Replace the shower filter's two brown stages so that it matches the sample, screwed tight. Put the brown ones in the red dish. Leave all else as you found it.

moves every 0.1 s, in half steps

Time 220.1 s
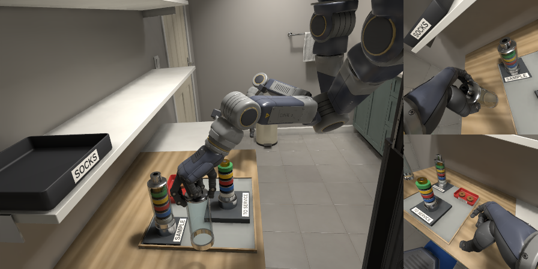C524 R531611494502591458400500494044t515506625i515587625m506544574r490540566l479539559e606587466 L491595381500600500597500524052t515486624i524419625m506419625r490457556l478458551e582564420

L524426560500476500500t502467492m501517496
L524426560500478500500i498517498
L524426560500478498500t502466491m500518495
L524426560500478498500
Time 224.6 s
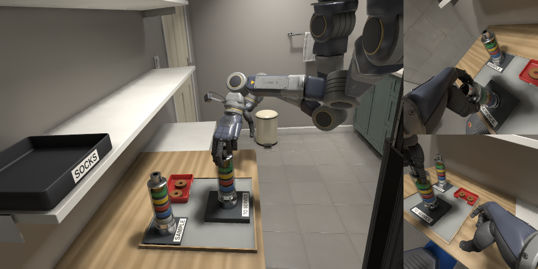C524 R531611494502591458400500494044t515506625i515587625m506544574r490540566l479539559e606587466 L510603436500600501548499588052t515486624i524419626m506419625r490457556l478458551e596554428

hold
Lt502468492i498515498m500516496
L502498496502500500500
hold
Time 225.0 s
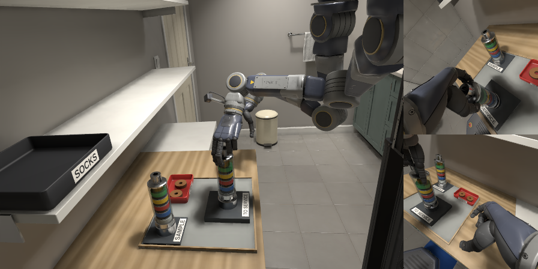C524 R531611494502591458400500494044t515506625i515587625m506544574r490540566l479539559e606587466 L510603436500600500548500588052t515486624i524419626m506419625r490457556l478458551e596554428

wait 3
L502496496
L502496494
hold
hold
L502498494500546500500e534520480
L502498496500592500500
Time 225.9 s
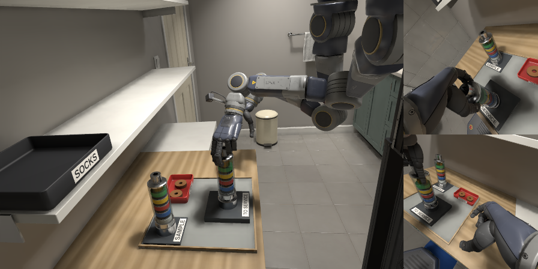C524 R531611494502591458400500494044t515506625i515587625m506544574r490540566l479539559e606587466 L510603436501600500560499580052t515486624i524419626m506419625r490457556l478458551e599556426

L504498496502608502500
L502500496502610500500
L502500496500608500500e522546442
L502498496500606502500
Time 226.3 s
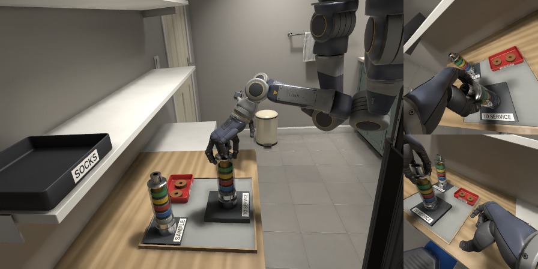C524 R531611494502591458400500494044t515506625i515587625m506544574r490540566l479539559e606587466 L510603436501600500599499511052t516486624i524419626m506419625r490457556l478458551e609567413

L502498496502608502500
L502498496502610502500
L500498498502612502500
L502498498500612502500e418518492
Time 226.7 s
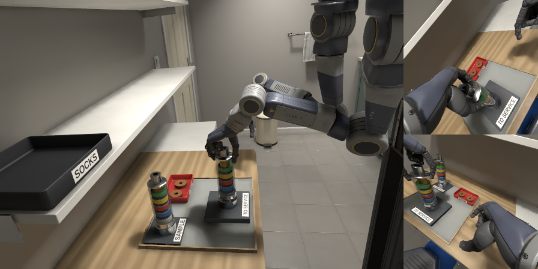C524 R531611494502591458400500494044t515506625i515587625m506544574r490540566l479539559e606587467 L510603436500600500576500435052t516486624i524419626m506419625r490457556l478458551e598577402

L502498498502610502500
L502498498502610500500e404486526
L502498498502612500500
L500498498502606500500t500474495i499513499m500513497
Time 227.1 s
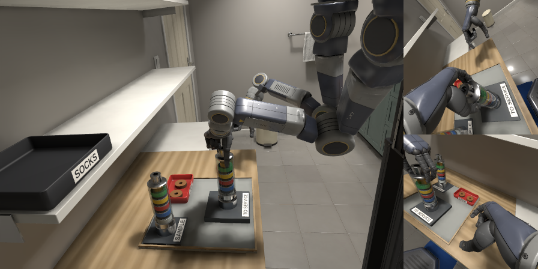C524 R531611494502591458400500494044t515506625i515587625m506544574r490540566l479539559e606587467 L510603436500600500501500400052t516486624i524419626m506419625r490457556l478458551e578575406

L500498496502566500500t500490499i500505500m500505499e440478512
L502496496500522502500t500501500i500499500m500499500
L502498498500502502500t500502500i499498500m500498500
L502498498t500503500i499497500m500497500
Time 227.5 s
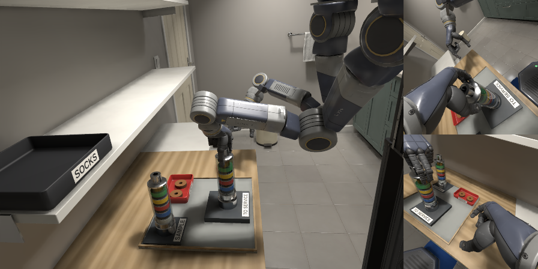C524 R531611494502591458400500494044t515506625i515587625m506544574r490540566l479539559e606587466 L510603436500600500472500404056t516488624i524417626m506417625r490457556l478458551e571573407

Lt500503500i500496500m500496500
Lt500506500i500495500m500495500r500501502l500501501
Lt499504500i500498500m500498500r500502506l501502505
Lt499502500i500501500m500501500r500501504l500502504
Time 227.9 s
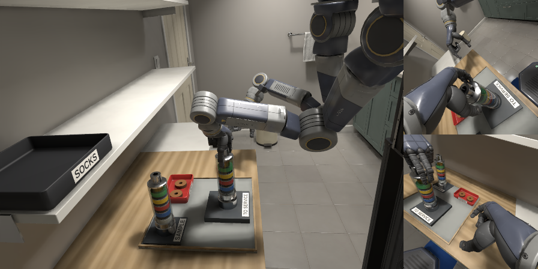C524 R531611494502591458400500494044t515506625i515587625m506544574r490540566l479539559e606587466 L510603436500600500472500404065t516492625i524412626m506413625r490458557l478459551e571573407

Lr500503504l501501506
L504500500t499499500r500502504l500501504
Ll501501504
Lt500499500l500500502
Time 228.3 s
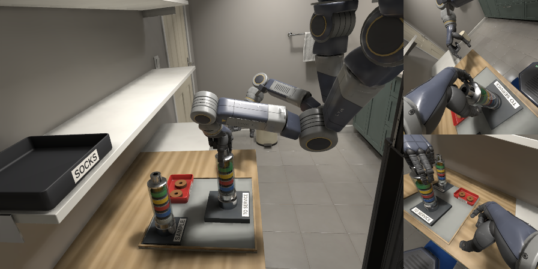C524 R531611494502591458400500494044t515506625i515587625m506544574r490540566l479539559e606587466 L510603436500600500472500404064t515493624i524414626m506414625r490461564l479461558e571573407

Lr500500502
Lr500499501
L502498498500480500500r500499501
L502498498500436500500r500499501
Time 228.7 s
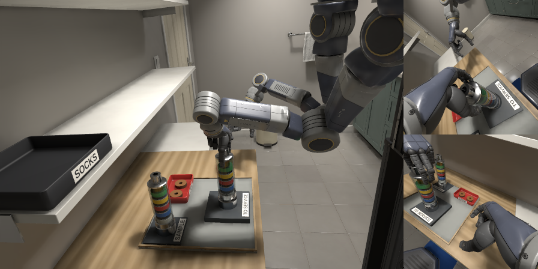C524 R531611494502591458400500494044t515506625i515587625m506544574r490540566l479539559e606587466 L510603436500600500485500401064t515492624i524414626m506414625r490460565l478461559e573573407

L504500498500402500500e584524484
L504498498500392500500
L502498498502392500500e590514474
L500498498502392500500
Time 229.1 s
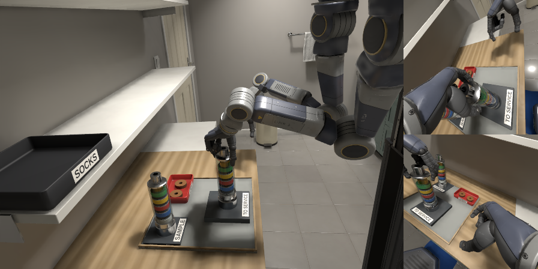C524 R531611494502591458400500494044t515506625i515587625m506544574r490540566l479539559e606587466 L510603436500600500562500422064t515492624i524414626m506414625r490460566l478461559e592578402

L502500498500390498500e578484506
L502500500500390498500
L502500502500392500500
L504500502498394500500
